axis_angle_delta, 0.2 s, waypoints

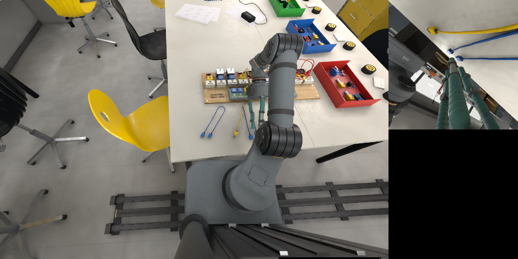R 353 -141 46, -86 -1 -51, 51 2 -86, 30. Base. Head 0 63. Camera 3 169 700, 45 0 -89, 0 -100 0

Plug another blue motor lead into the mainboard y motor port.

position: -0.5 -0.4 -1.3; rotation: -0.06 0.12 -0.99 0.5
base: 0.0 0.0 0.0
